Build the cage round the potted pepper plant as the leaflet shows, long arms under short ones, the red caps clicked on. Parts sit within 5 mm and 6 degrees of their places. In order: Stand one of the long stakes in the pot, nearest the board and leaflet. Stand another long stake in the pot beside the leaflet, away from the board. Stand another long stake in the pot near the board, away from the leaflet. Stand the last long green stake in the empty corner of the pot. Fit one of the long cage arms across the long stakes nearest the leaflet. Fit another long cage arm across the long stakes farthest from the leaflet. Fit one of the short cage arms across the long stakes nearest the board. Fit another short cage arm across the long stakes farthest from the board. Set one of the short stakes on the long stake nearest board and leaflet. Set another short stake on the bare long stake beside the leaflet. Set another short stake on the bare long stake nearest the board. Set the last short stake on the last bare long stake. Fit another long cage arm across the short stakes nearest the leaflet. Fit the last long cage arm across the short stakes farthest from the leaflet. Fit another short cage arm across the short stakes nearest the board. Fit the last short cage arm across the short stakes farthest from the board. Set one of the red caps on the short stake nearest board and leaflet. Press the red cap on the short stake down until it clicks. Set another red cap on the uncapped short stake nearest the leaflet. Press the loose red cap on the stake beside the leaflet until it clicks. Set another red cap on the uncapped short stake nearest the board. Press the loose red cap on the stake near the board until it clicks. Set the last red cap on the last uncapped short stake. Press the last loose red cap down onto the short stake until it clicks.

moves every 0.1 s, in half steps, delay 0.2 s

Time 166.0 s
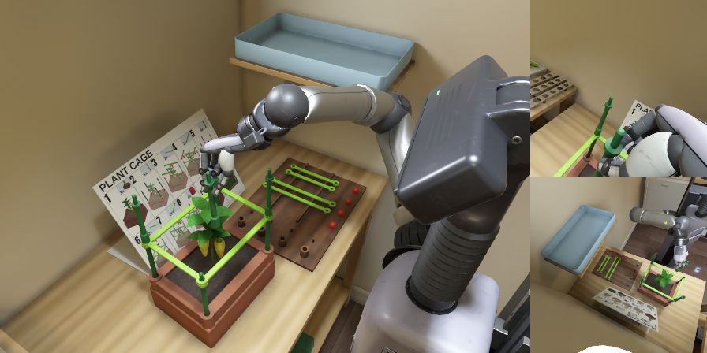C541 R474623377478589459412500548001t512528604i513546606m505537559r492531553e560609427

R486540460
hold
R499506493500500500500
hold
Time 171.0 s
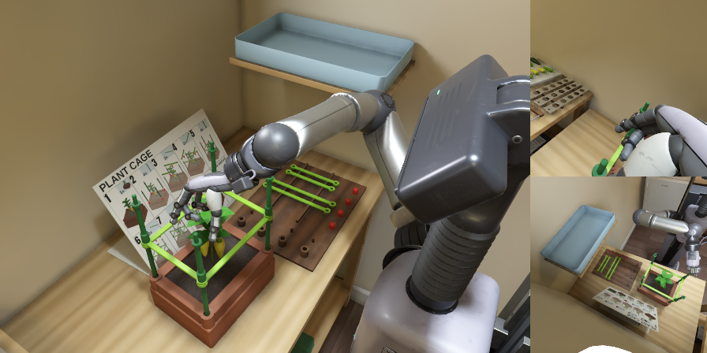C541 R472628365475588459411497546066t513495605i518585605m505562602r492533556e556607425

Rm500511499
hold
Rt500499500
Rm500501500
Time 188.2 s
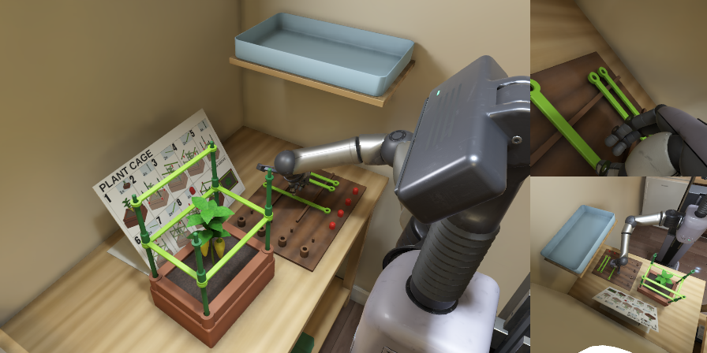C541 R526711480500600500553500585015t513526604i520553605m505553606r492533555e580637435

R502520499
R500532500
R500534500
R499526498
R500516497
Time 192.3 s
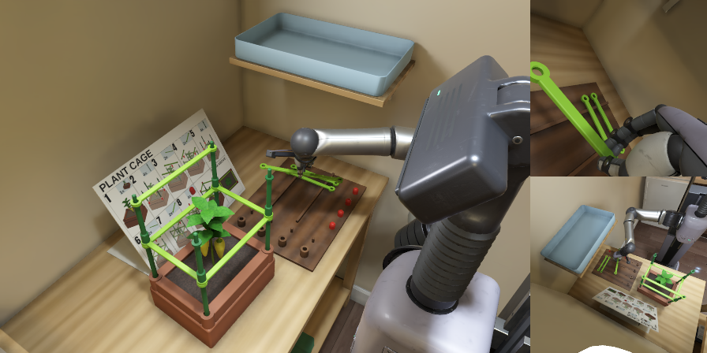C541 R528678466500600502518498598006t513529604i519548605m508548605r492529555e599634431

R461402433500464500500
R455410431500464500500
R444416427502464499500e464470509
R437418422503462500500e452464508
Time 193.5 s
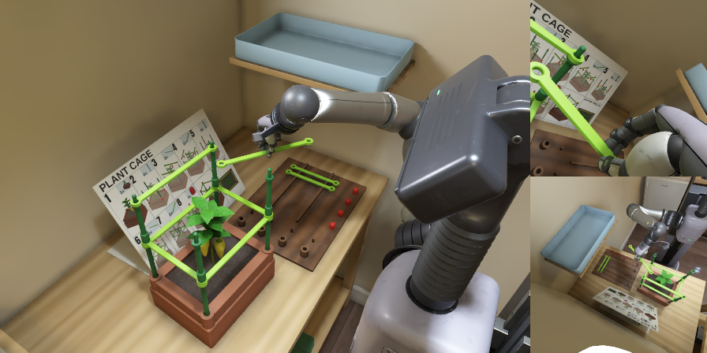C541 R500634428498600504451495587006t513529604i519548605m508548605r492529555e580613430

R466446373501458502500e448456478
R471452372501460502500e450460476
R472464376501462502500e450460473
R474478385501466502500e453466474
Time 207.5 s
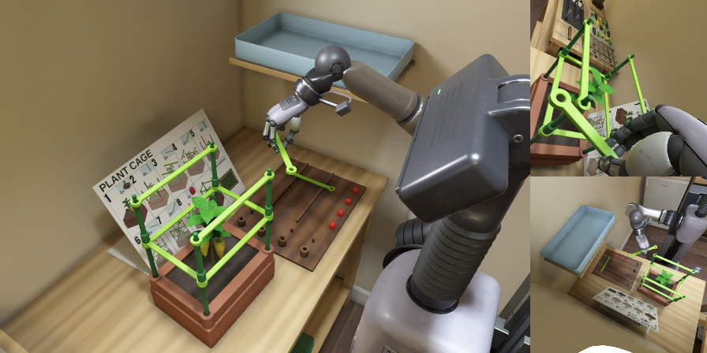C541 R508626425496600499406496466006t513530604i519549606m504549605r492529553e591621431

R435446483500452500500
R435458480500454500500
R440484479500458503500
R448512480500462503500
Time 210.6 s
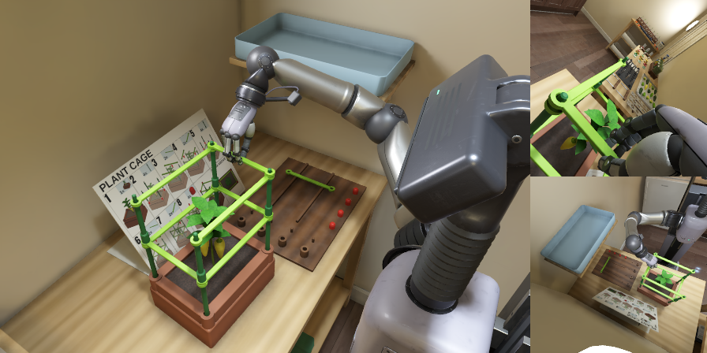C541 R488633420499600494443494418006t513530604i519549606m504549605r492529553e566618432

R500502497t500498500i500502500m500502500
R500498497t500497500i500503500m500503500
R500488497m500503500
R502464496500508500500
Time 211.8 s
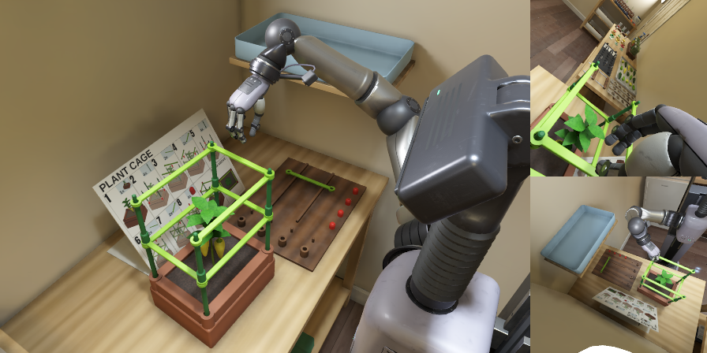C541 R493616419497600494423494437016t513525604i520554606m505553605r492533555e572612430

R562542529502548499500
R558554527500550500500
R554560526500548500500
R551562528502550499500
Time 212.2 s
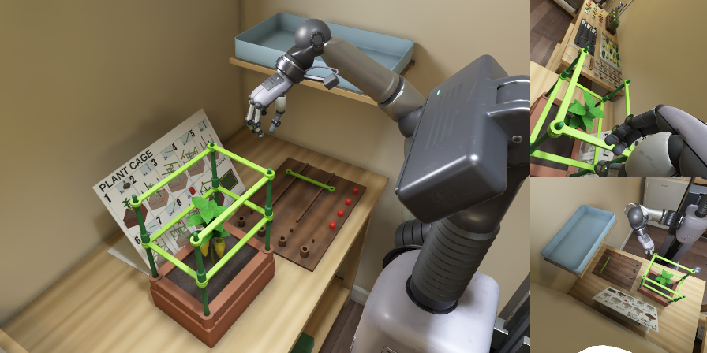C541 R504619425496600496407495462016t513525604i520554606m505553605r492533556e589618431

R548564531502550499500
R543566534502550499500
R539566538502548499500
R533568540500548497500
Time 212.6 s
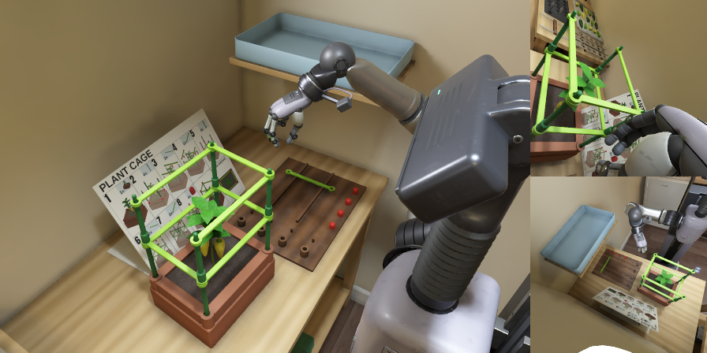C541 R513630430496600498401495491016t513525604i520554606m505553605r492533556e601628429

R528568544499550498500
R524568545499550498500
R521568548502550499500
R517568550502550499500
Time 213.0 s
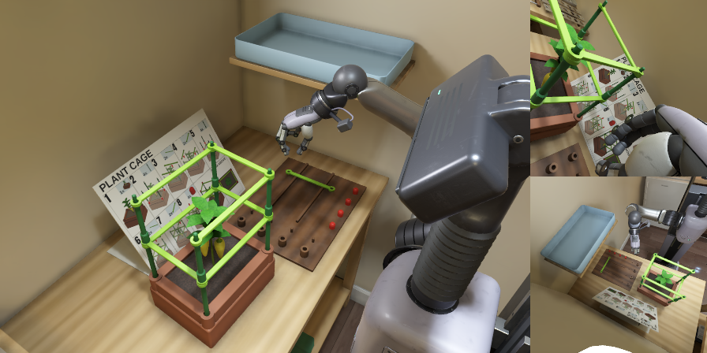C541 R518640436496600499401496516016t513525604i520554606m505553605r492533556e607634427

R516568551502550499500
R514566553502550499500
R512566552502548499500
R510566554502550499500
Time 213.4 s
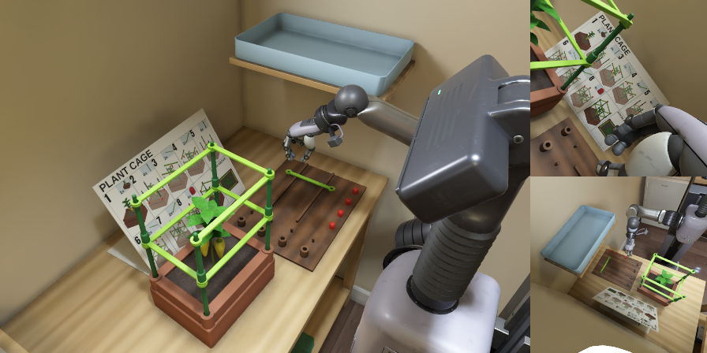C541 R522652445496600500410497544016t513525604i520554606m505553605r492533556e612640425

R507566556500550500500
R508564558499550498500
R508564558499550498500
R508562558502548499500
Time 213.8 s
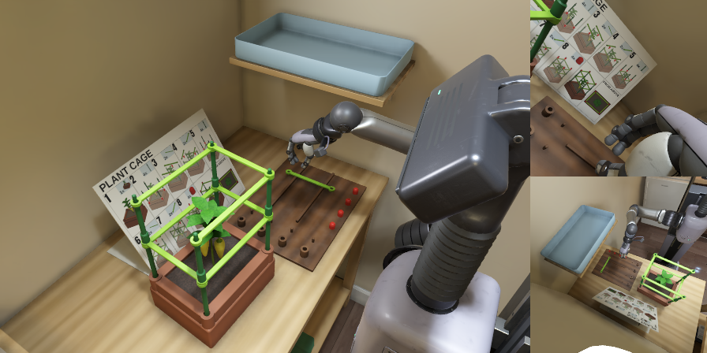C541 R524663454497600501426497568016t513525604i520554606m505553605r492533556e613642423

R508562558502550499500
R509560559502550499500
R511560561500550500500
R512560562500550500500
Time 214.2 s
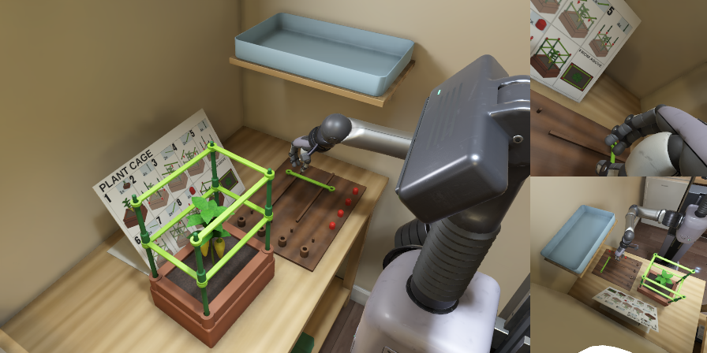C541 R526675465498600501452498588016t513525604i520554606m505553605r492533556e611640425

R515558563500550500500
R516554564500550497500
R519552565500550497500
R523548566502550499500
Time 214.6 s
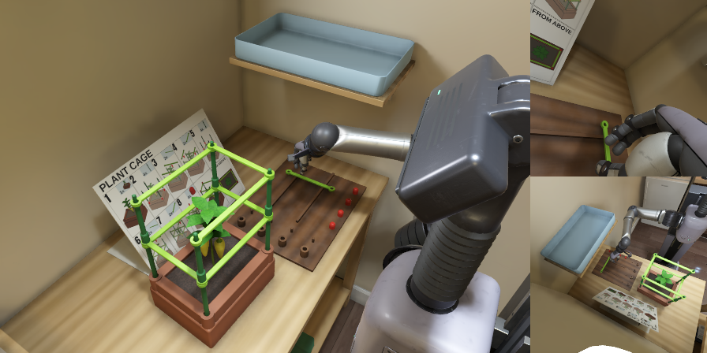C541 R528684475498600501476498597016t513525604i520554606m505553605r492533556e607638427

R527546568500548500500
R530544569500548500500e454496517
R531544567500550500500e450500517
R529550561500550500500
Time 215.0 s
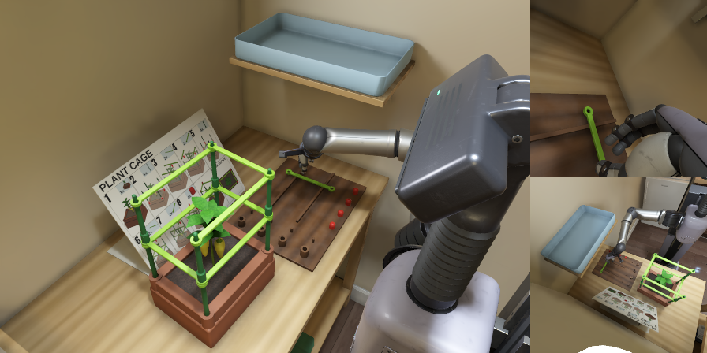C541 R533694488500600501508499600016t513525604i520554606m505553605r492533556e597636431

R528554554500550500500
R524564542500548500500
R517564530500544500500
R510548515500532500500
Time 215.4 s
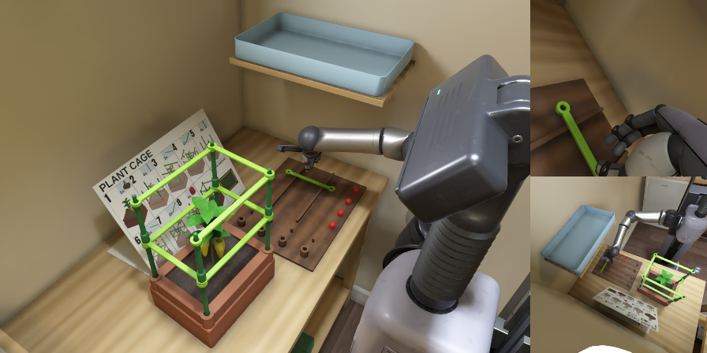C541 R538703498500600500537500593016t513525604i520554606m505553605r492533556e587636434

hold
hold
R502498499
hold
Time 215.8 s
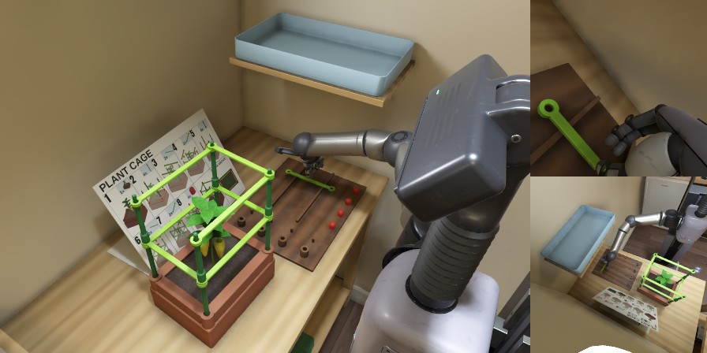C541 R539711501500600500552500585016t513525604i520554606m505553605r492533556e581638435

hold
R499514498
R499528498
R499536498
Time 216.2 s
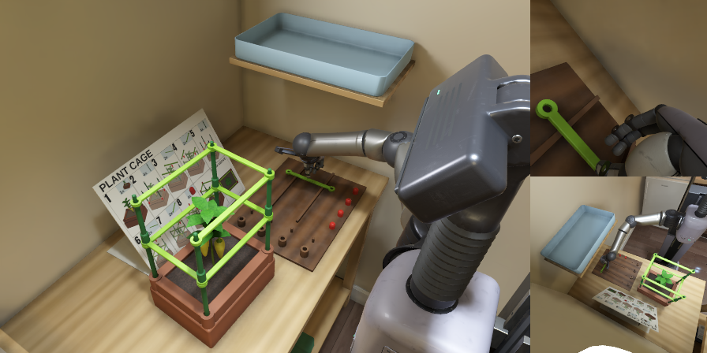C541 R540711501500600500552500585016t513525604i520554606m505553605r492533556e581638435

R499532498
R500522497
R500512497
hold
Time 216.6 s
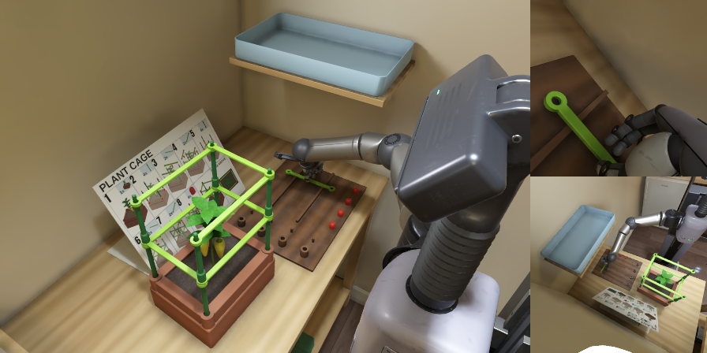C541 R539717501500600500552500585016t513525604i520554606m505553605r492533556e579639435

hold
hold
R502498499t500503500i500494499m500496500
R503498497500500497500t500504500m500495500
Ri500494499
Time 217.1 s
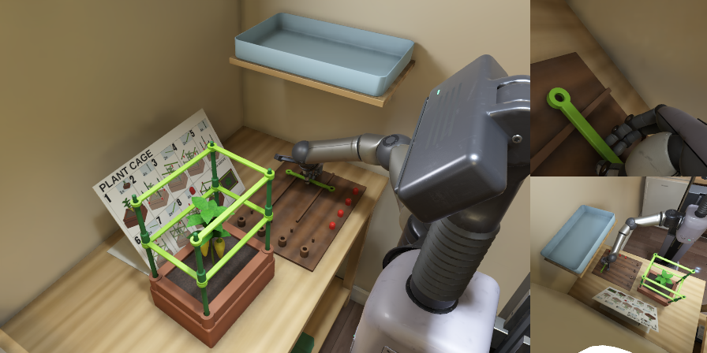C541 R539718501500600500552500585015t513526604i520553606m505553605r492533556e578640435

Rt500499500i500495500m500495500
R500500497t500504499i499499500m500498499r500500499
Rt501514495i498495498m500494497r500500498
Rt503524490i498492496m499492495r500500497
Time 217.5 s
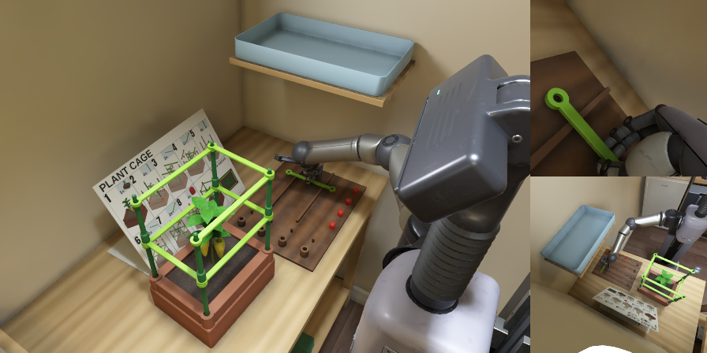C541 R540718501501600500552499585010t512526604i520548605m505548606r492533556e578640435

Rt503525489i498490495m499490494
Rt503523490i498489495m499489494r500500497
hold
Rr500497500
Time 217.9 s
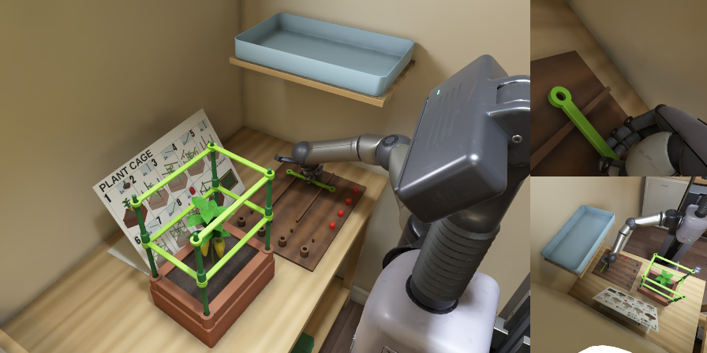C541 R540718501501600500552499585006t513530603i519549605m505549605r492533553e578640435

Rr500497500
hold
Rr500498501
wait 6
R500476497
R499452496500496500500
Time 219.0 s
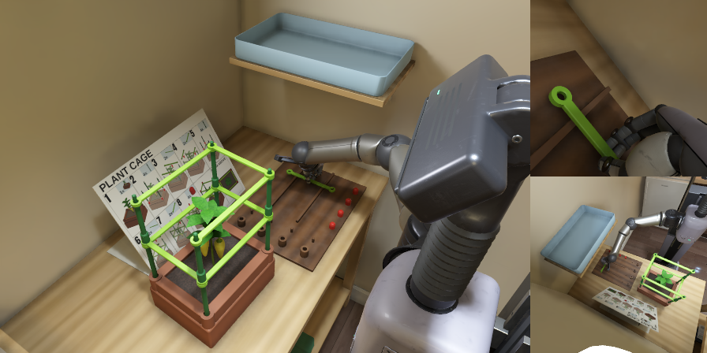C541 R540718501501600500552499585006t513529603i519549605m505548605r492529553e578640435

R497424484500482500500
R495410465500468500500
R497408446500458500500
R497412430500454500500
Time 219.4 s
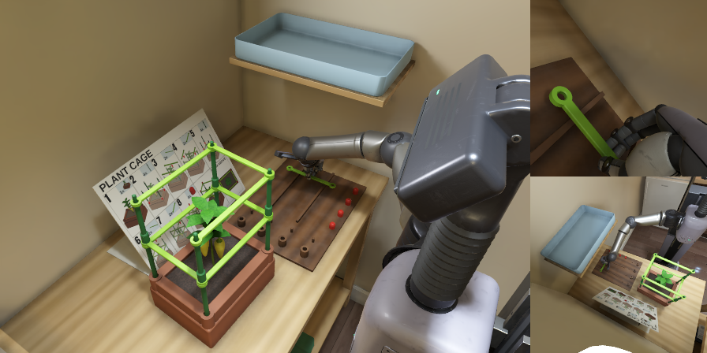C541 R540710500501600500548499588006t513529603i519549605m505548605r492529553e585636434

R497420420500452500500
R496424416500450500500
R494426413500450500500
R492428411500450500500
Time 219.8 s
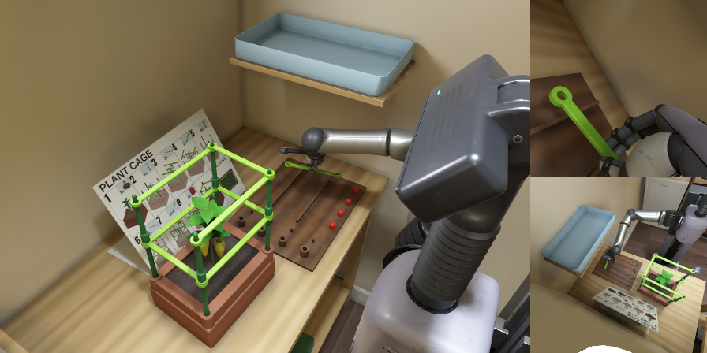C541 R539696489501600501523499597006t513529603i519549605m505548605r492529553e601637430

R488428412500452500500
R486428413500452500500
R481424420500452500500e533510481
R477420424500452500500
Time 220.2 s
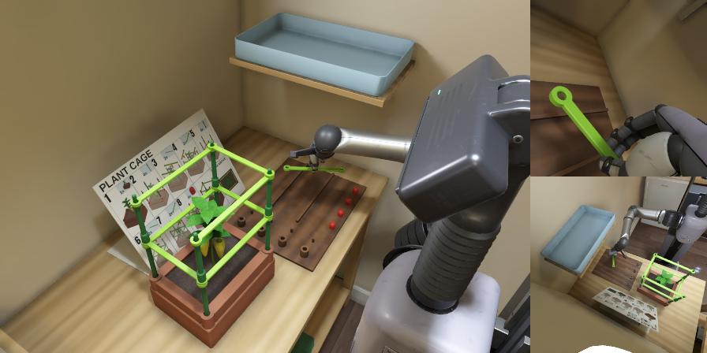C541 R537684474501600501494499600006t513529603i519549605m505548605r492529553e612641425

R472418430500452500500
R467414437500452500500
R463410445500452500500
R458408452500450500500
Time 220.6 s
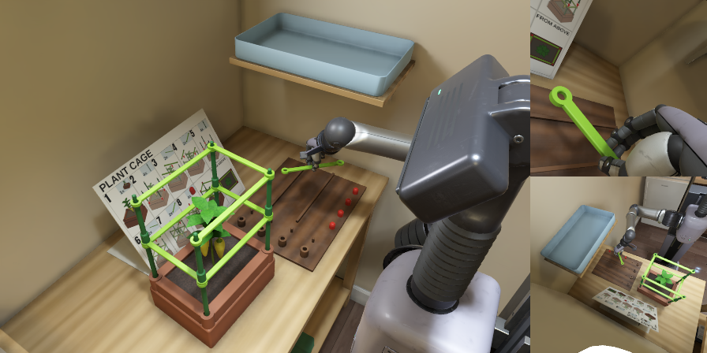C541 R534672463500600502470498595006t513529603i519549605m505548605r492529553e614642423

R452406457500450500500
R449406462500450500500
R447406466500452500500
R445406467500452500500
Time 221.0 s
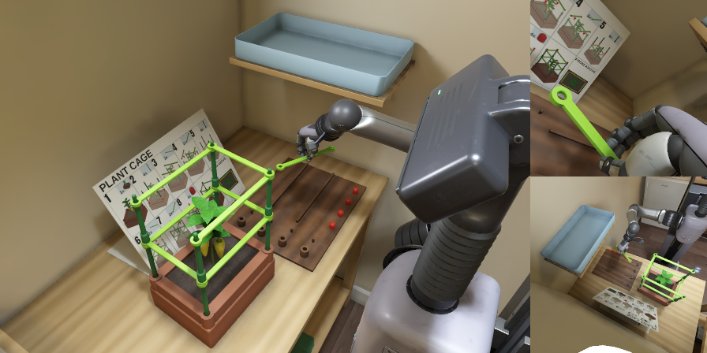C541 R526655454500600502441498581006t513529603i519549605m505548605r492529553e610638426

R442408467500452500500
R441410465500452500500
R437414461500452500500
R435418458498452501500
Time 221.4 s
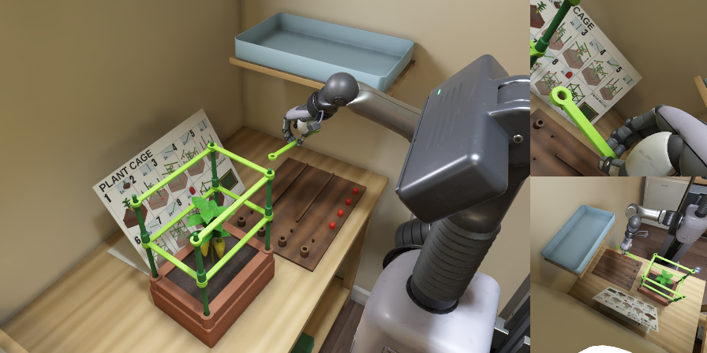C541 R517640449499600502421498561006t513529603i519549605m505548605r492529553e602629429

R431424450498452501500
R429432444500452503500
R430442436501452502500e433458503
R429452429501452502500
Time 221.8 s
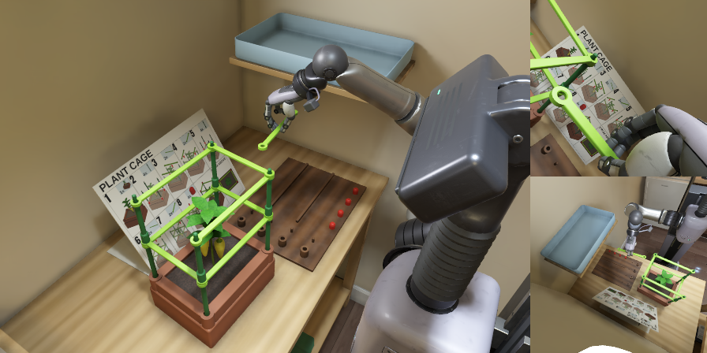C541 R508628443499600501408499540006t513529603i519549605m505548605r492529553e594622431

R430462423500450500500
R429470419500450500500
R429478413500452500500
R433486410500452503500
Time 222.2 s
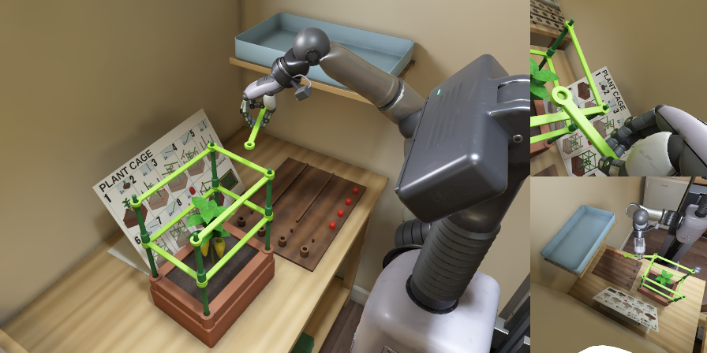C541 R494618431498600501400498509006t513529603i519549605m505548605r492529553e580614431

R434492406500452503500
R436498408498452501500e430488487
R437502407500452500500e423492485
R437506407500452500500
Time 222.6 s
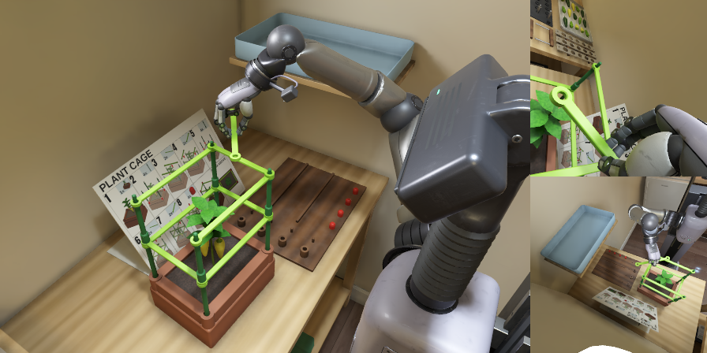C541 R483616416497600500402497480006t513530603i519549605m505548605r492529553e568609429

R438508404500450500500
R440508404498452501500
R440508404498452501500
R440510404498452501500e417500461
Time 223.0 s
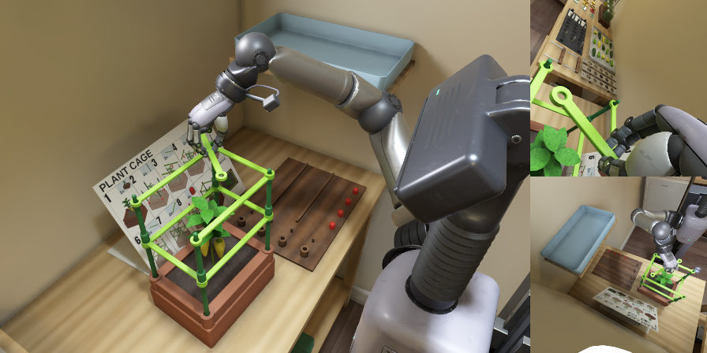C541 R473617403498600500410498457006t513530603i519549605m505548605r492529553e558608426

R440510404500452503500e409504455
R444514406500452500500e410510449
R453522420500456500500
R464530437500464500500
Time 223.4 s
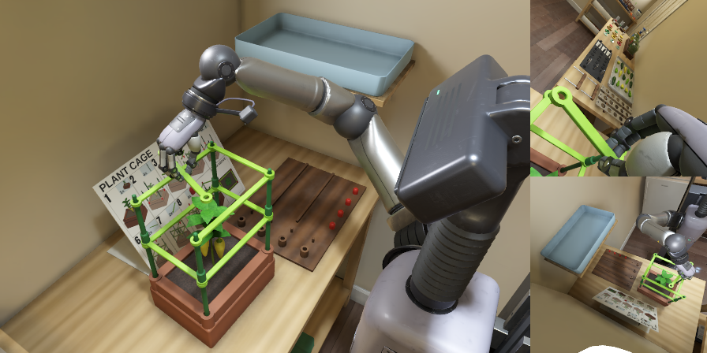C541 R461619385497600498428497431006t513530603i519549605m505548605r492529553e540608418

R478526464498478501500
hold
hold
R502498496501498502500
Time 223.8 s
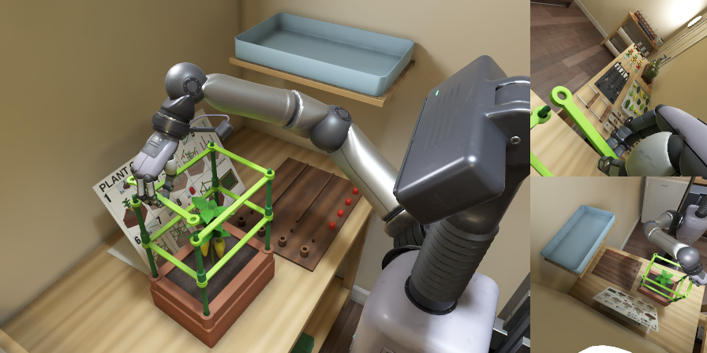C541 R456623376498600498442497418006t513530603i519549605m505548605r492529553e533610414

hold
R500498497
hold
hold
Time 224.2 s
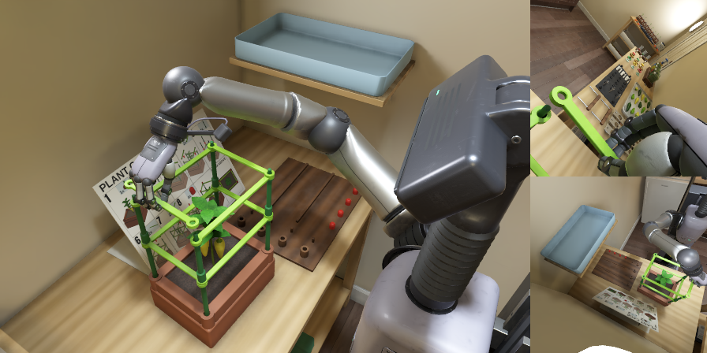C541 R455624375497600498444497417006t513530603i519549605m505548605r492529553e533610414

R503516497498500501500
R504530499497500503500
R504534499
R503524500
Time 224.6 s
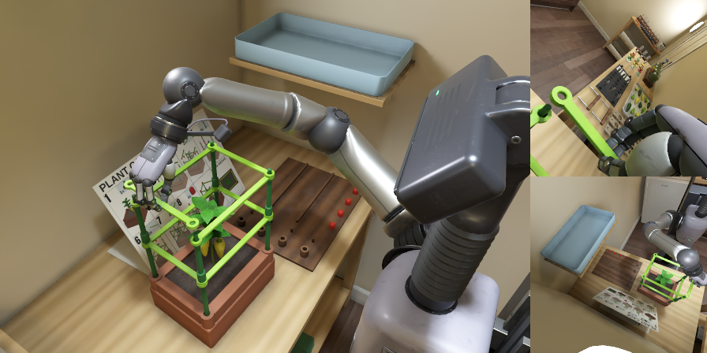C541 R455625375497600497444496417006t513530603i519549605m505548605r492529553e533611414

R500514497
R500510497
R500508497
R500510497
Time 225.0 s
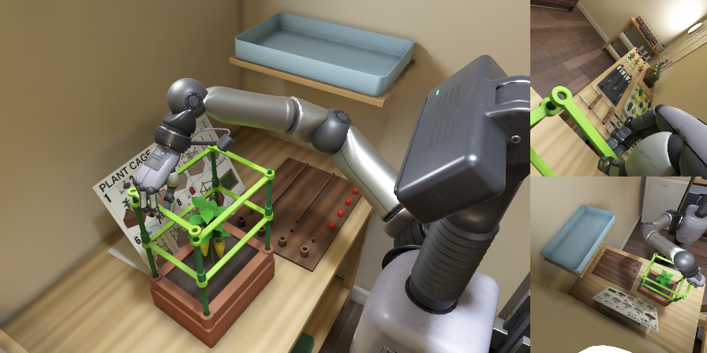C541 R456629376496600496444495417006t513530603i519549605m505548605r492529553e534613416

R500514497
R500518497
R500514497
hold
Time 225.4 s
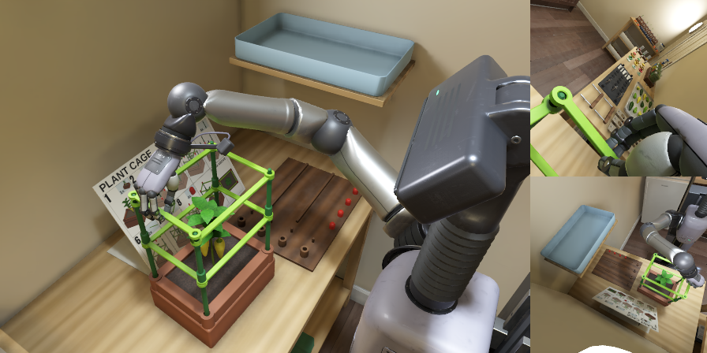C541 R455632376496600496444495417006t513529603i519549605m505548605r492529553e535614417

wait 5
R503498497
hold
hold
hold
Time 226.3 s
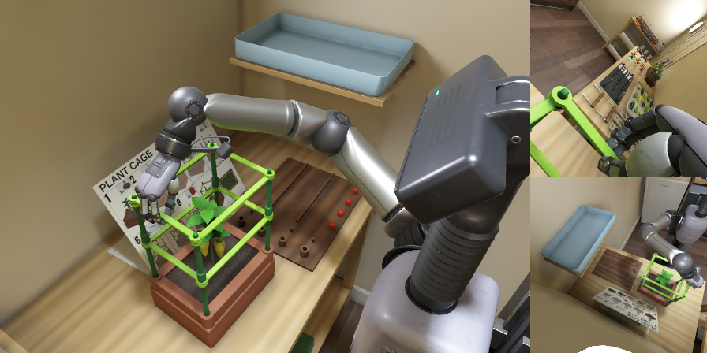C541 R456633376496600496444495417006t513529603i519549605m505548605r492529553e535615417

R500502497t502517493i499491497m499492496
R500506497t501506498i500497499m500497499
Rt500499500i500501500m500501500
Rt500498500i500502500m500502500
R500498497t500497500i500503500m500503500
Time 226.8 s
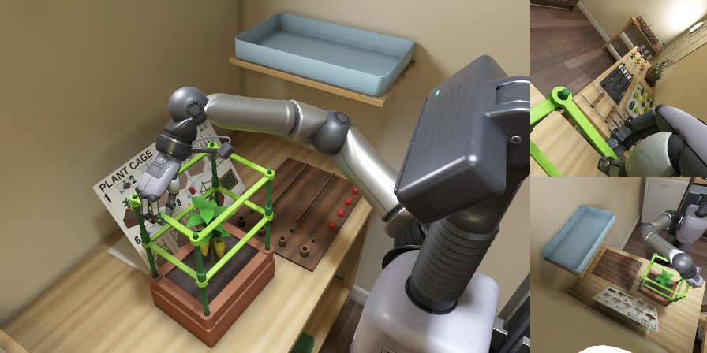C541 R456633376496600496444495417008t513529604i519549605m505549605r492529553e535615418

R502490496t500496500i500504500m500504500
R503464497t500492500i500508500m500509500r500502501
R509438498r500503502e497478487
R523430502i501505500r500503502
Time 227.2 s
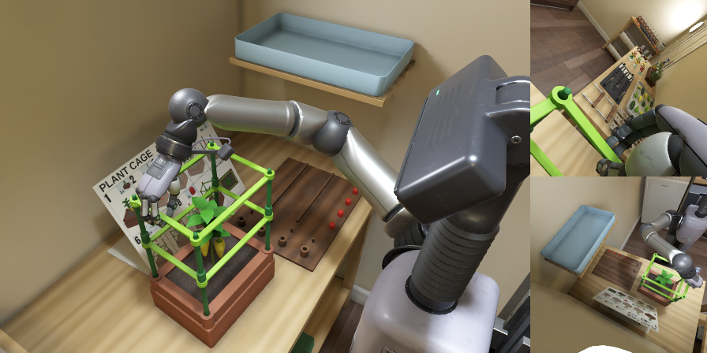C541 R456633376496600496444495417015t513525604i519553605m505553605r492529553e535614417

R539438507t500498500r500503501
R565458517t500499501
R589476523
R612496527500498497500
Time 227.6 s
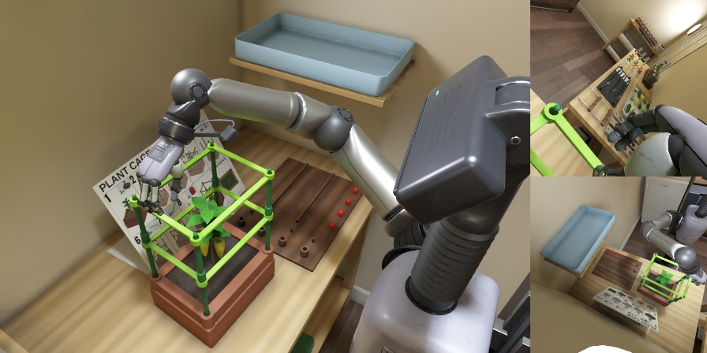C541 R459623376496600496444495417027t513519604i520559605m505559605r492532555e536611417

R625512527500496497500e600526560
R632526527e609538558
R632538527502496499500
R628550530
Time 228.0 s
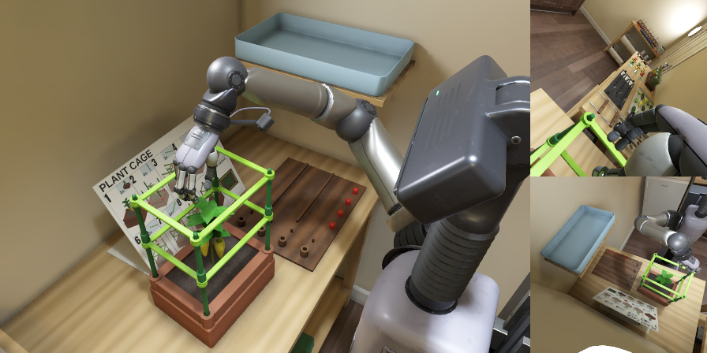C541 R478622381497600496445495417028t512519605i520559605m505560605r492534555e554613427

R623560534500496497500
R614572542500496497500
R605580546500496497500
R592590554502496496500
